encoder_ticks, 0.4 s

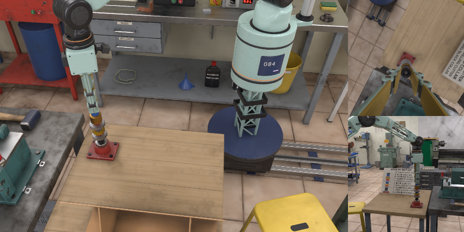R joints 60 53 64 0 63 26, 524 -855 254, 0 0 -100, 100 7 0, 31. Torso joints 179. Base. Camera 1429 -724 994, -73 13 -68, 17 99 0
2730,2651,2771,2047,2769,2343,31,179,0,0,2048

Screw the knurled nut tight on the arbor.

2730,2651,2770,2047,2771,2778,0,179,0,0,2048
